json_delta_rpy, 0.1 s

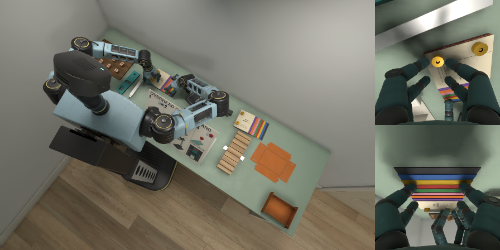R 454 -74 790, 13 56 -82, -98 21 0, 69, tips 18 -42 131, 19 43 131, -19 44 131, -19 -44 131. L 439 47 798, -5 -7 -100, 86 -51 -1, 25, tips 19 21 131, 19 -21 131, -19 -21 131, -19 21 131. Base. Camera -109 -419 2009, 27 12 -95, 35 -94 -2

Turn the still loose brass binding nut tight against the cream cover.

{"right": {"grip": 0.65}, "left": {"position": {"x": 3.7, "y": -0.1, "z": 0.5}, "rotation": {"roll": 0.3, "pitch": 0.0, "yaw": 12.3}}}
